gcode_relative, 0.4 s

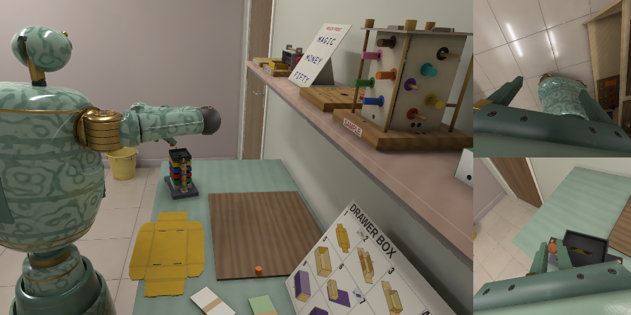R 491 -177 997, 69 -18 -70, -26 -97 0, 17. L 371 179 725, 0 0 -100, 0 -100 0, 110. Base. Camera -586 -897 1482, 85 34 -40, 38 -92 4

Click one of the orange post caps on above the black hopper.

T1 G91 G1 X2.4 Y0.3 Z-2.0 A0.0 B0.0 C0.0 S0.0
